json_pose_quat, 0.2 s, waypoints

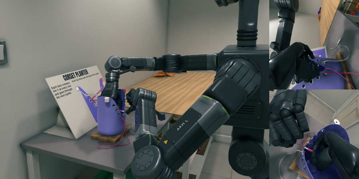R 521 -2 113, -16 -16 -97, -7 99 -15, 0, tips 18 36 106, 20 53 108, 6 45 63, -10 42 56, -22 42 51. L 461 -3 136, 72 -23 -66, -1 94 -34, 7, tips 17 -31 107, 18 -63 108, 7 -43 74, -10 -40 66, -21 -39 59. Base. Camera 13 965 500, 39 -89 -25, -92 -40 1
{"right": {"position": [0.521, -0.002, 0.113], "rotation": [0.085, 0.028, -0.993, 0.080], "gripper": 0.000, "thumb": [0.018, 0.036, 0.106], "index": [0.020, 0.053, 0.108], "middle": [0.006, 0.045, 0.063], "ring": [-0.010, 0.042, 0.056], "little": [-0.022, 0.042, 0.051]}, "left": {"position": [0.461, -0.003, 0.136], "rotation": [0.382, -0.074, 0.908, -0.157], "gripper": 0.007, "thumb": [0.017, -0.031, 0.107], "index": [0.018, -0.063, 0.108], "middle": [0.007, -0.043, 0.074], "ring": [-0.010, -0.040, 0.066], "little": [-0.021, -0.039, 0.059]}, "base": [0.000, 0.000, 0.000]}

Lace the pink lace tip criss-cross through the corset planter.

{"right": {"position": [0.535, -0.009, 0.119], "rotation": [0.046, 0.090, -0.989, 0.107], "thumb": [0.019, 0.041, 0.104], "index": [0.020, 0.049, 0.105], "middle": [0.006, 0.044, 0.063], "ring": [-0.011, 0.043, 0.055], "little": [-0.021, 0.041, 0.052]}, "left": {"position": [0.468, -0.020, 0.132], "rotation": [0.461, -0.103, 0.878, -0.073], "gripper": 0.008}}
